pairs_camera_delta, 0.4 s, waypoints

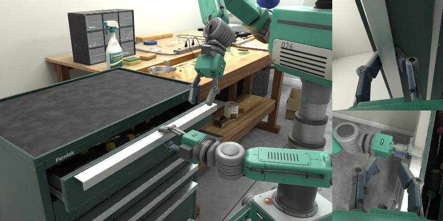R 97 -29 835, -28 93 -25, -83 -11 55, 40. L -9 70 864, -78 -26 57, -1 92 40, 19. Base. Camera 465, -1 -92 -39

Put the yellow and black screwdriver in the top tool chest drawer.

R: position x=+0 y=+0 z=+0 rotation rx=-0.1 ry=+0.0 rz=+0.0 | L: position x=-38 y=-11 z=+26 rotation rx=-0.9 ry=+0.1 rz=-1.3 grip=-19 | base forward=+0 left=+0 turn_left=+0.0
